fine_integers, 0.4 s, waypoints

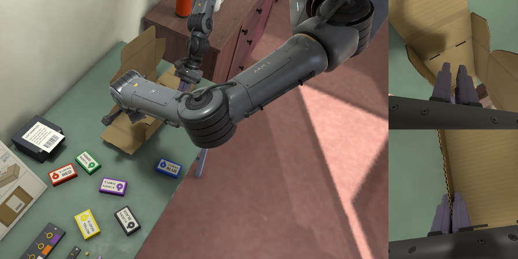R 368 -2 831, 16 54 -82, 92 -38 -7, 7. L 507 180 929, 6 -46 -89, 57 -71 41, 13. Base. Camera 320 847 1830, -2 -58 -82, -99 -12 11
36849,-184,83075,-22496,-14628,-6356,704,50749,17972,92916,25378,8231,-1134,1303,0,0,0

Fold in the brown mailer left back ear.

36813,-219,83166,-22367,-14496,-6402,0,59069,19028,89351,25185,6158,-150,0,13,2,0
